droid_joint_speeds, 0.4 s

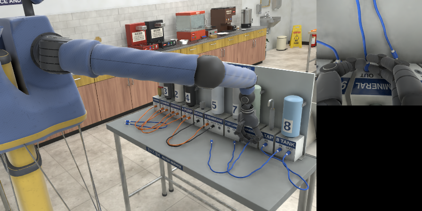R joints 79 51 -99 73 -64 -4 18, 877 -520 46, 14 2 -99, -7 100 1, 2, tips 0 -19 160, 15 2 160, -15 8 163. Torso joints 866. Camera -224 -1323 788, 52 77 -36, 81 -59 -8

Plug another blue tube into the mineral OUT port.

[0.00, 0.00, 0.00, -0.02, 0.01, 0.02, -0.03, 1.00, 0.000, 0.000, 0.000, 0.000, 0.000, 0.000, 0.000, 0.000, 0.000, 0.000]
